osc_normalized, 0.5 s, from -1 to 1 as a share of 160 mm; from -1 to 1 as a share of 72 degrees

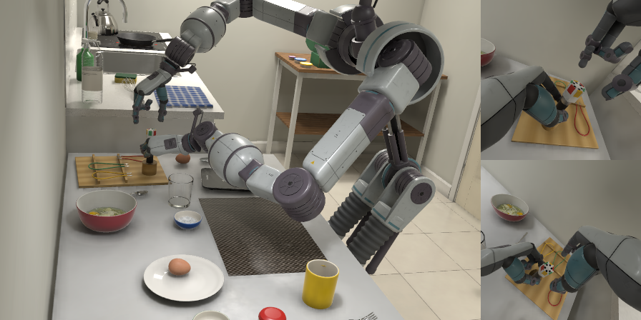R 740 -204 208, 0 1 -100, 94 34 0, 45, tips 21 14 155, 21 105 156, 9 54 93. L 731 -178 94, 29 -77 -57, -94 -35 0, 8, tips 22 -37 153, 24 -76 155, 9 -55 79. Base. Camera 853 1611 808, -23 -90 -37, -97 20 11

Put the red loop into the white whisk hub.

[0.000, 0.000, 0.000, 0.000, 0.000, 0.000, -0.43, 0.003, -0.098, -0.017, 0.004, 0.082, -0.013, 0.000, 0.000, 0.000, 0.000, 0.000, 0.000, 0.000, 0.000, 0.000, 1.00, 0.000, -0.006, -0.005, 0.000, 0.000, 0.000, 0.000, 0.000, 0.000, 0.000, 0.000, 0.000]
